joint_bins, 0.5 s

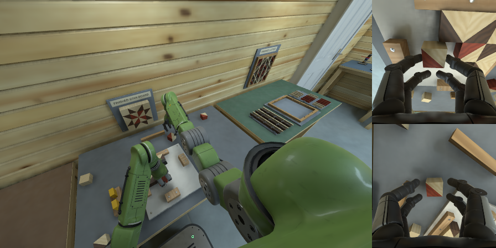R joints 6 37 43 18 139 121 -74, 660 -258 73, 0 0 -100, -90 -45 0, 54, tips 18 -35 146, 18 35 146, -18 35 146, -18 -34 146. L joints -36 -18 68 69 133 145 -16, 394 -85 75, 0 -21 -98, 100 1 0, 40, tips 18 28 147, 18 -28 147, -18 -14 143, -18 13 143. Torso joints 701. Base. Camera 105 -43 712, 62 -36 -70, -50 -86 0

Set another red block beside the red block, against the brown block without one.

128 128 128 128 128 128 128 109 128 128 128 128 128 128 128 128 128 128 128 128 130 125 116 138 138 114 135 93 128 138 130 128 115 131 128 126 128 128 130 128 128 128 128 128
